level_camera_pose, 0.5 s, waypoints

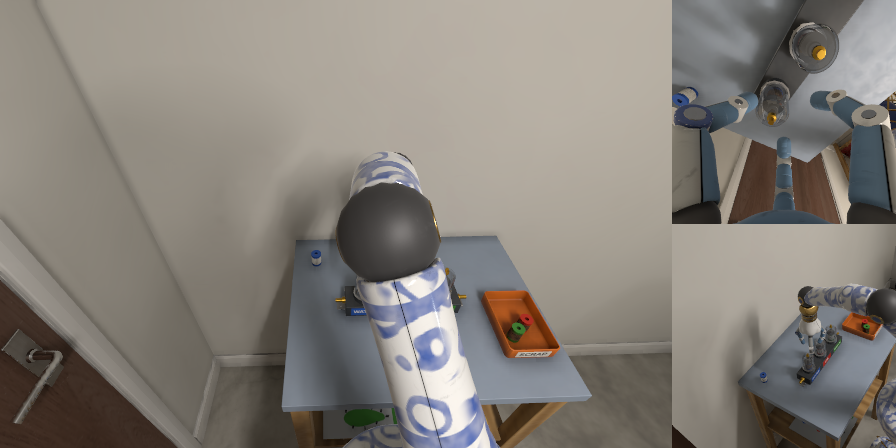R 106 576 523, -1 100 0, 8 0 -100, 62, tips 0 -39 146, 34 19 147, -34 20 146. Base. Camera 749, 0 65 76, 100 0 0
R527644381499600500508500400062t500500500i500500500m500500500 B500500500

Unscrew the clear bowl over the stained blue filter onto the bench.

R519657381499600500495500400062i501500500
